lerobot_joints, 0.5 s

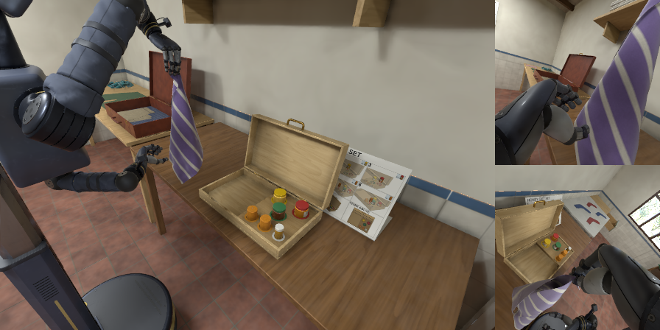R joints 137 -9 -120 64 117 -115 132, 510 -14 550, 2 -9 -100, 18 -98 9, 0, tips 12 48 123, 23 50 126, 3 52 126, -12 47 122, -28 49 109. L joints -3 -5 -64 98 -97 -99 133, 401 1 224, 93 8 -35, -10 -88 -47, 40, tips 15 -19 124, 21 -74 125, 4 -74 125, -12 -75 122, -28 -77 109. Torso joints 817. Base. Camera -29 -849 708, 65 56 -51, 66 -75 2
{"right_j1.pos": 136.8, "right_j2.pos": -9.4, "right_j3.pos": -119.9, "right_j4.pos": 64.3, "right_j5.pos": 117.4, "right_j6.pos": -115.0, "right_j7.pos": 132.0, "right_grip.pos": 0, "right_thumb_x.pos": 12.1, "right_thumb_y.pos": 48.0, "right_thumb_z.pos": 123.2, "right_index_x.pos": 22.9, "right_index_y.pos": 50.4, "right_index_z.pos": 125.7, "right_middle_x.pos": 2.8, "right_middle_y.pos": 51.5, "right_middle_z.pos": 126.1, "right_ring_x.pos": -12.3, "right_ring_y.pos": 47.3, "right_ring_z.pos": 121.9, "right_little_x.pos": -28.0, "right_little_y.pos": 49.5, "right_little_z.pos": 109.3, "left_j1.pos": -2.6, "left_j2.pos": -5.4, "left_j3.pos": -63.7, "left_j4.pos": 97.5, "left_j5.pos": -96.9, "left_j6.pos": -98.8, "left_j7.pos": 133.0, "left_grip.pos": 41, "left_thumb_x.pos": 14.8, "left_thumb_y.pos": -19.4, "left_thumb_z.pos": 124.2, "left_index_x.pos": 20.9, "left_index_y.pos": -74.0, "left_index_z.pos": 125.1, "left_middle_x.pos": 3.9, "left_middle_y.pos": -74.3, "left_middle_z.pos": 125.1, "left_ring_x.pos": -12.5, "left_ring_y.pos": -74.7, "left_ring_z.pos": 121.6, "left_little_x.pos": -28.0, "left_little_y.pos": -77.4, "left_little_z.pos": 109.3, "t1.pos": 817.0, "forward.pos": 0.0, "left.pos": 0.0, "turn_left.pos": 0.0}

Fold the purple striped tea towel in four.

{"right_j1.pos": 136.8, "right_j2.pos": -9.4, "right_j3.pos": -119.9, "right_j4.pos": 64.3, "right_j5.pos": 117.5, "right_j6.pos": -115.0, "right_j7.pos": 132.0, "right_grip.pos": 1, "right_thumb_x.pos": 18.9, "right_thumb_y.pos": 76.7, "right_thumb_z.pos": 107.8, "right_index_x.pos": 18.4, "right_index_y.pos": 30.4, "right_index_z.pos": 115.9, "right_middle_x.pos": 4.8, "right_middle_y.pos": 41.5, "right_middle_z.pos": 120.4, "right_ring_x.pos": -12.3, "right_ring_y.pos": 47.3, "right_ring_z.pos": 121.9, "right_little_x.pos": -27.9, "right_little_y.pos": 49.5, "right_little_z.pos": 109.4, "left_j1.pos": -2.6, "left_j2.pos": -5.4, "left_j3.pos": -63.7, "left_j4.pos": 97.5, "left_j5.pos": -96.9, "left_j6.pos": -98.8, "left_j7.pos": 133.0, "left_grip.pos": 42, "left_thumb_x.pos": 15.0, "left_thumb_y.pos": -19.7, "left_thumb_z.pos": 124.3, "left_index_x.pos": 20.9, "left_index_y.pos": -73.7, "left_index_z.pos": 125.1, "left_middle_x.pos": 3.9, "left_middle_y.pos": -74.3, "left_middle_z.pos": 125.1, "left_ring_x.pos": -12.5, "left_ring_y.pos": -74.6, "left_ring_z.pos": 121.6, "left_little_x.pos": -27.9, "left_little_y.pos": -77.3, "left_little_z.pos": 109.3, "t1.pos": 817.1, "forward.pos": 0.0, "left.pos": 0.0, "turn_left.pos": 0.0}
